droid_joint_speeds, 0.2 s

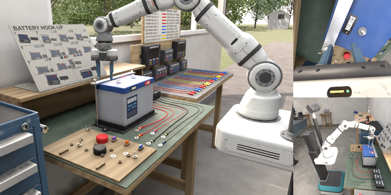R joints -14 42 70 0 67 74, 695 156 243, 1 1 -100, -87 -49 -1, 45. Torso joints 467. Base. Camera -48 1008 487, 50 -82 -30, -85 -52 1

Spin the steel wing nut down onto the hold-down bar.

[-0.16, 0.10, -0.17, -0.01, 0.10, -0.36, 0.59, 0.000, 0.000, 0.000, 0.00]
